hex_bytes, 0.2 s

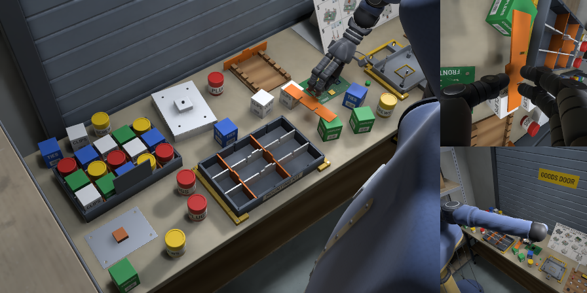R 320 1165 1129, -49 74 -45, -54 -67 -51, 14, tips 0 -18 174, 15 19 176, -15 18 176. Base. Camera 1268, 0 79 61, 100 0 0

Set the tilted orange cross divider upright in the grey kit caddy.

80C7B67CD6357FA7F0D4A8007F280880080080080080E801800800800
